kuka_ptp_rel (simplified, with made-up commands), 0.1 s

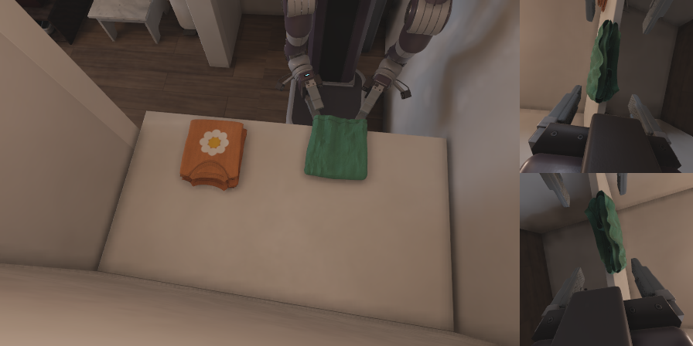R joints -15 68 80 51 -11 -99 -89, 404 -56 -1, 89 43 -16, 18 0 98, 88. L joints -4 75 64 67 -21 -105 -95, 403 86 0, 90 -41 -16, -18 0 -98, 88. Torso joints 771. Base. Camera 952 -76 916, -32 -14 -94, -15 98 -9

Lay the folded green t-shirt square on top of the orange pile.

R: PTP_REL {A1 -0.34, A2 0.55, A3 -0.69, A4 -0.76, A5 0.37, A6 0.29, A7 0.06}
L: PTP_REL {A1 -0.09, A2 0.49, A3 -0.60, A4 -0.87, A5 0.09, A6 0.30, A7 0.19}
